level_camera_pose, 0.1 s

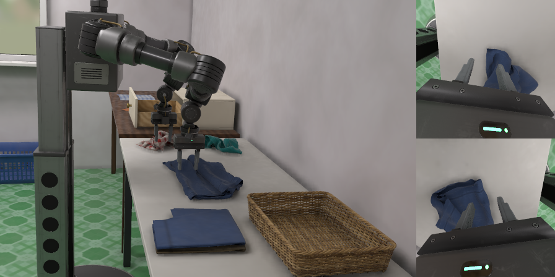R -43 542 1708, 0 100 0, -98 0 -22, 51. L -171 542 2099, 0 100 0, 96 0 27, 51. Base. Camera 666, 1 24 97, 100 -6 0
R489635677500600500402500478051 L457636775500600500596500527051 B500500500

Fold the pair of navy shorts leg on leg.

R491641676500600500403500477048 L459641774500600500594500533048
